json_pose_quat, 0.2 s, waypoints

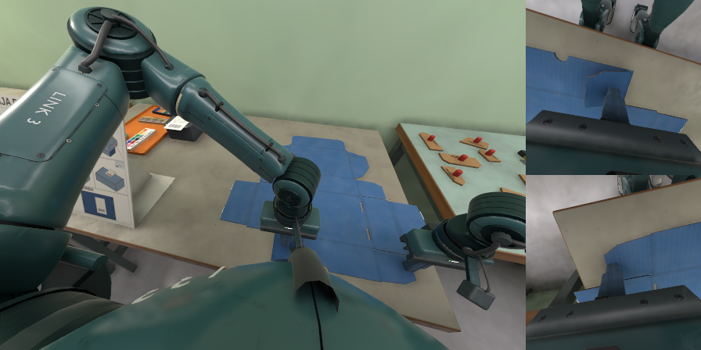R 302 -284 15, 1 0 -100, -3 100 0, 0. L 293 2 32, -1 -1 -100, -2 100 -1, 0. Base. Head 12 46. Camera 107 18 443, 68 14 -72, 21 -98 0
{"right": {"position": [0.302, -0.284, 0.015], "rotation": [0.005, -0.013, 1.000, 0.002], "gripper": 0.000}, "left": {"position": [0.293, 0.002, 0.032], "rotation": [0.003, 0.010, -1.000, 0.003], "gripper": 0.000}, "base": [0.000, 0.000, 0.000], "head": [0.210, 0.804]}

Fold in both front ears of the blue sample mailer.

{"right": {"position": [0.301, -0.285, 0.009], "rotation": [0.001, -0.012, 1.000, 0.000]}, "left": {"position": [0.293, 0.001, 0.018]}}
